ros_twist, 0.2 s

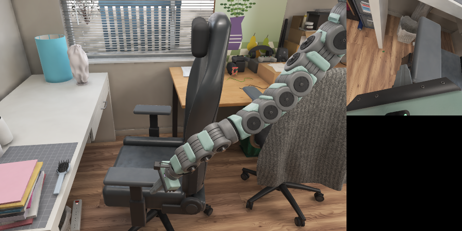R 736 -123 692, 45 -32 -83, 9 -91 40, 0. Base. Camera 864 613 1449, -24 -85 -47, -96 27 1

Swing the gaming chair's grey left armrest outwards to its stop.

twist: {linear: {x: -0.055, y: -0.061, z: -0.005}, angular: {x: 0.02, y: -0.01, z: -0.01}}
gripper: {position: 0.000}
cmd_vel: {linear: {x: 0.001, y: 0.001}, angular: {z: 0.00}}
